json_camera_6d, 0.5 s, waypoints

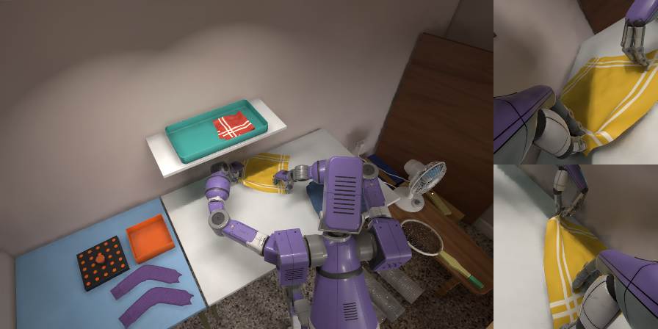R 185 121 1646, 1 66 75, -69 -54 48, 58, tips 15 10 125, 21 83 126, 4 84 126, -13 84 121. L -39 68 1679, 11 58 81, -56 71 -43, 0, tips 16 -39 125, 22 -52 126, 9 -52 126, -13 -47 122. Base. Camera 1329, -3 -67 -74
{"right": {"position": [0.185, 0.121, 1.646], "rotation": [-0.727, 0.525, -0.443, -0.687, -0.542, 0.485], "gripper": 0.058, "thumb": [0.015, 0.010, 0.125], "index": [0.021, 0.083, 0.126], "middle": [0.004, 0.084, 0.126], "ring": [-0.013, 0.084, 0.121]}, "left": {"position": [-0.039, 0.068, 1.679], "rotation": [0.818, 0.406, -0.407, -0.563, 0.707, -0.427], "gripper": 0.000, "thumb": [0.016, -0.039, 0.125], "index": [0.022, -0.052, 0.126], "middle": [0.009, -0.052, 0.126], "ring": [-0.013, -0.047, 0.122]}, "base": [0.000, 0.000, 0.000]}

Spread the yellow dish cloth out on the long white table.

{"right": {"position": [0.182, 0.119, 1.646], "rotation": [-0.727, 0.525, -0.443, -0.687, -0.542, 0.484], "gripper": 0.058, "thumb": [0.015, 0.009, 0.124], "index": [0.021, 0.083, 0.126], "middle": [0.004, 0.084, 0.126], "ring": [-0.013, 0.084, 0.121]}, "left": {"position": [-0.040, 0.068, 1.679], "rotation": [0.818, 0.406, -0.407, -0.564, 0.707, -0.427], "gripper": 0.000, "thumb": [0.020, -0.079, 0.102], "index": [0.018, -0.026, 0.113], "middle": [0.005, -0.038, 0.119], "ring": [-0.013, -0.048, 0.122]}, "base": [0.000, 0.000, 0.000]}
